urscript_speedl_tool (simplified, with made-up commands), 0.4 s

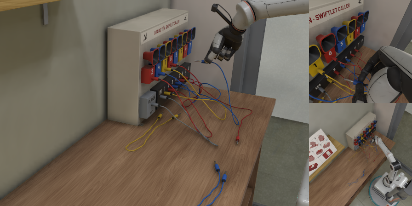R 228 444 1553, -47 88 -4, 15 13 98, 0, tips 25 50 155, 26 78 157, 10 64 89, -14 61 80, -31 59 73. Base. Camera 684, 2 37 93, 100 -4 0

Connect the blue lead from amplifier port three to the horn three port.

speedl(in_tool([0.040, 0.228, 0.009, -0.09, 0.04, 0.33]), a=5)
rq_move(255)
set_thumb([0.000, 0.000, 0.000])
set_index([0.000, 0.000, 0.000])
set_middle([0.000, 0.000, 0.000])
set_ring([0.000, 0.000, 0.000])
set_little([0.000, 0.000, 0.000])
set_base([0.000, 0.000, 0.000])
